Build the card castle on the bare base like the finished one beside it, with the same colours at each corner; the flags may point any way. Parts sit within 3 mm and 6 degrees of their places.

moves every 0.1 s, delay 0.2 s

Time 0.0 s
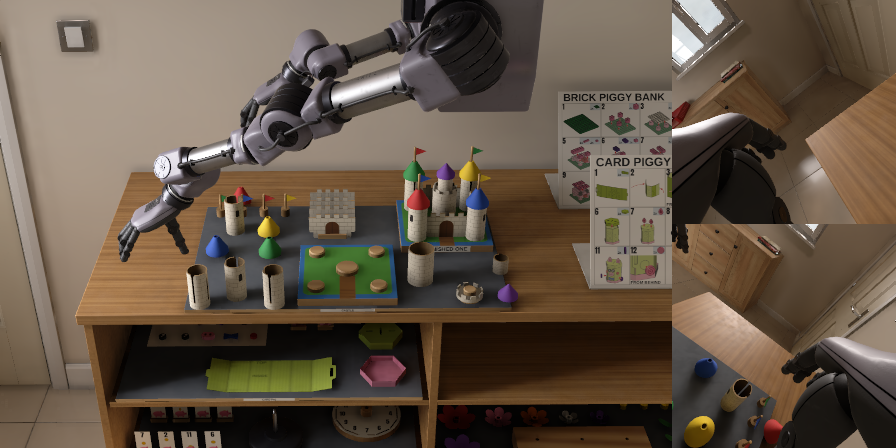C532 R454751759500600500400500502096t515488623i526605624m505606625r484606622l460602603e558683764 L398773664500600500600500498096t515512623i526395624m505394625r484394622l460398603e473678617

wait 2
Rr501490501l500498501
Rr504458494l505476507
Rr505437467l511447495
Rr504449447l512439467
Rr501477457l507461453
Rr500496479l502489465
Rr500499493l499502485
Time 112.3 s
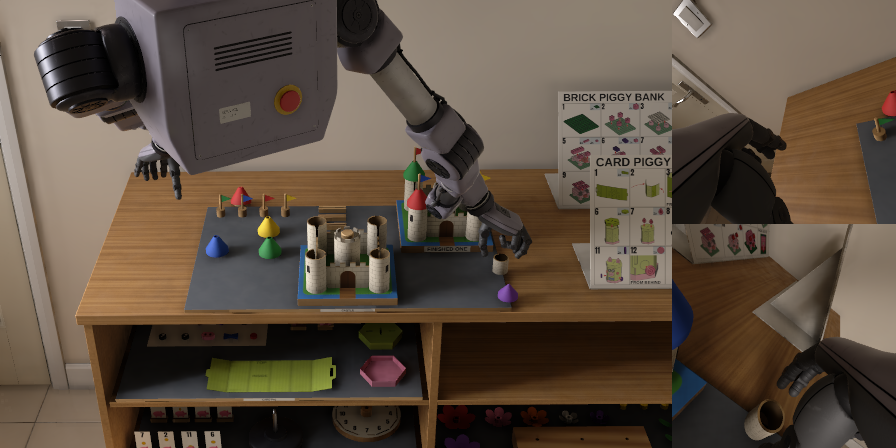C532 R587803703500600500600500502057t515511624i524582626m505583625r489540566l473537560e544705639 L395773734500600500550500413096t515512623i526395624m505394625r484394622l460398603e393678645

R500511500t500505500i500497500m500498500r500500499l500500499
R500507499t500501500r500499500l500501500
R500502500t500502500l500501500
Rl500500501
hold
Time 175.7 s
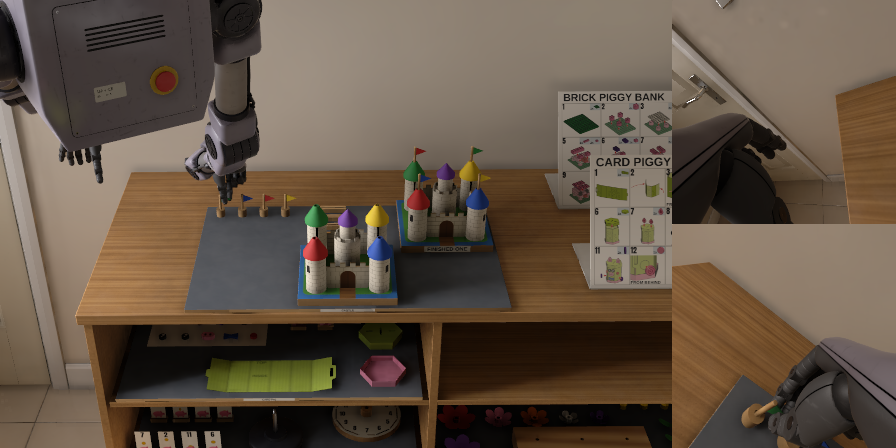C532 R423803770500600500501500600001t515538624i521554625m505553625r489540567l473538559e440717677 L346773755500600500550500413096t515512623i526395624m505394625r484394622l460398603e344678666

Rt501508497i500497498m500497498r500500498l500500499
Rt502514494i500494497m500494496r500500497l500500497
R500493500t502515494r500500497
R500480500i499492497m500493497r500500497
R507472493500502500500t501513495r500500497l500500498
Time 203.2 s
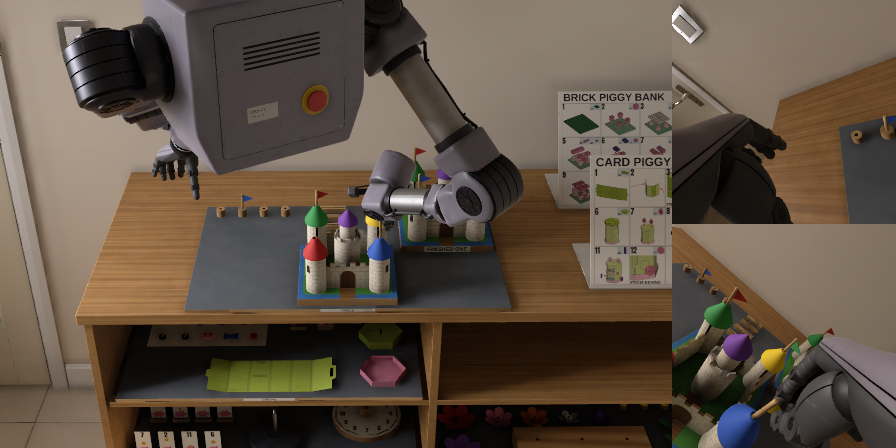C532 R519770680506600508501492600000t515540623i521553625m505551625r488543556l472541551e553696585 L405773734500600500550500413096t515512623i526395624m505394625r484394622l460398603e403678645

hold
Rt501510497i500495498m500495498
R500499500t500504499i500498499m500498499
Rt500499500i500501500m500500499
Rm500501500
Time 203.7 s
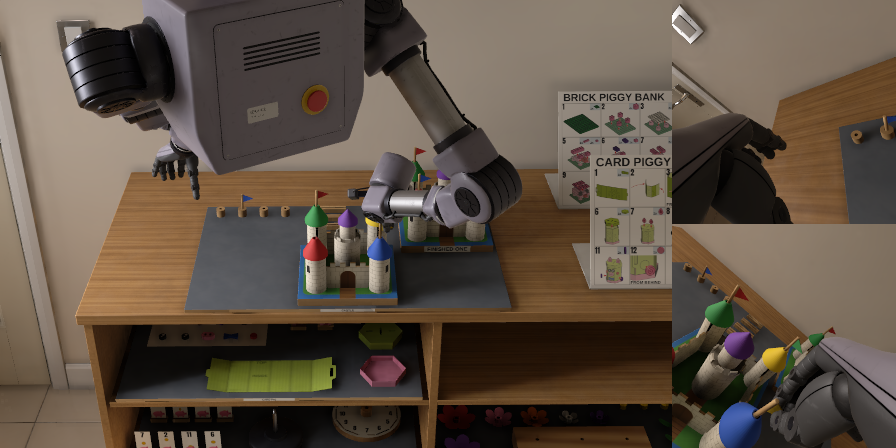C532 R518770680506600508501492600000t515540623i521553625m505551625r488543556l472541551e552696585 L405773734500600500550500413096t515512623i526395624m505394625r484394622l460398603e403678645

Rt500499500i500501500
Ri500501500m500501500
Rt500498500i500503500m500503500
Rt500494500i501505500m500507500r500499503l500499502
Rt500494500i500505500m500508500r500498506l500499504
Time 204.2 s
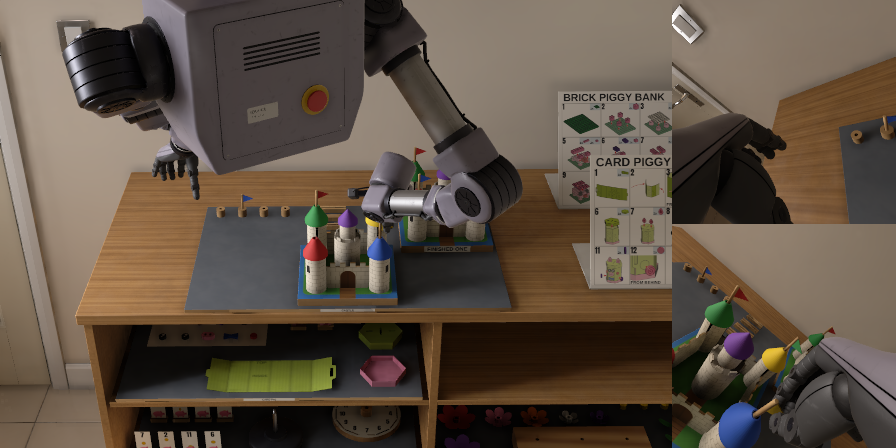C532 R518770680506600508501492600001t515538624i521555625m505553625r488543556l472541551e552696585 L405773734500600500550500413096t515512623i526395624m505394625r484394622l460398603e403678645

Rr500498508l500499504
R500497500i500502500l500499505
R500486500r500499504
R498477505l500499503
R493473519499500501500i500501501r500500502l500499502
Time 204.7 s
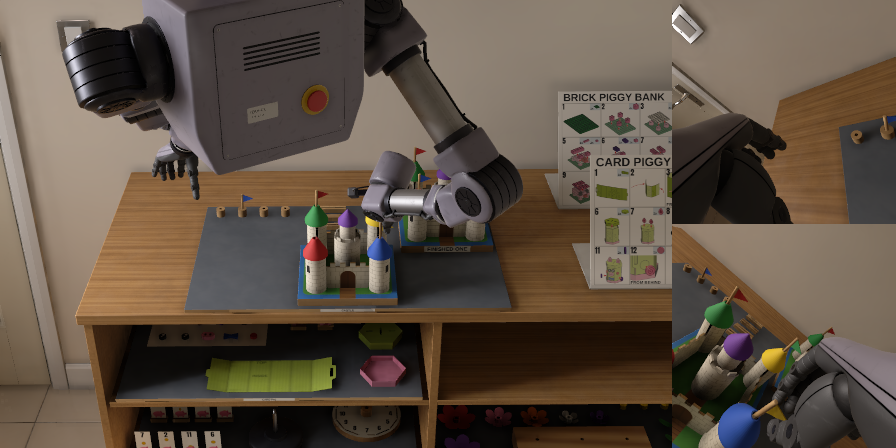C532 R518768680506600508501492600014t514532624i522561625m505561625r489540564l473539557e553695585 L405773734500600500550500413096t515512623i526395624m505394625r484394622l460398603e403678645

R485476533498500502500
R480487545497500502500
R477498549496500502500t501500501
R478504547496500502500
R481505543497499502500
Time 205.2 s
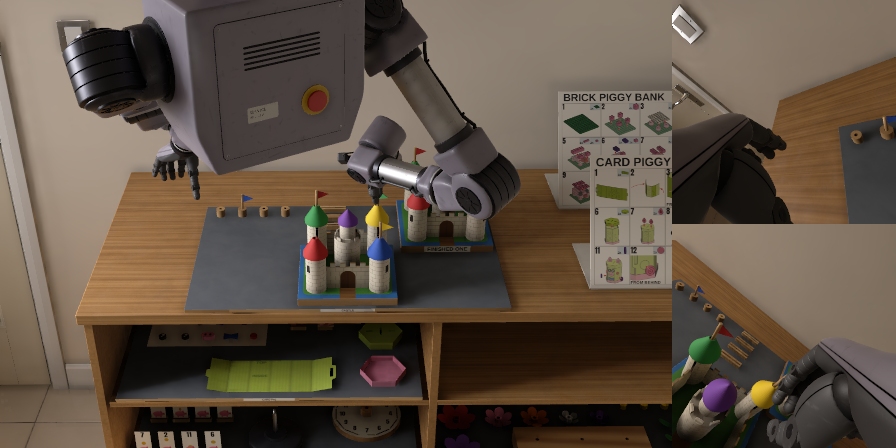C532 R512759696503600505502495600014t514532624i522562626m505561625r489540566l473538559e554701597 L405773734500600500550500413096t515512623i526395624m505394625r484394622l460398603e403678645

R485504533
R490503524499500501500
R495502510
hold
hold
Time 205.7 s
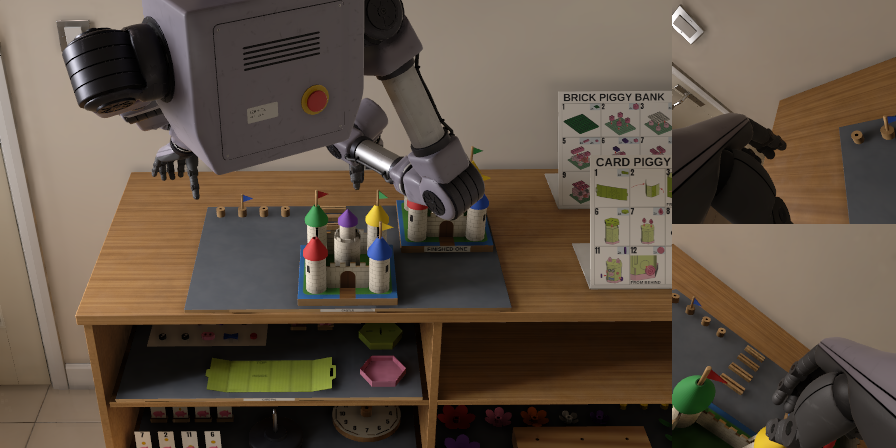C532 R504761714500600500501500600014t515532625i522562626m505561625r489540566l473538559e543713616 L405773734500600500550500413096t515512623i526395624m505394625r484394622l460398603e403678645

R500500500
B502501500
B508506500
B518514500
B529522499
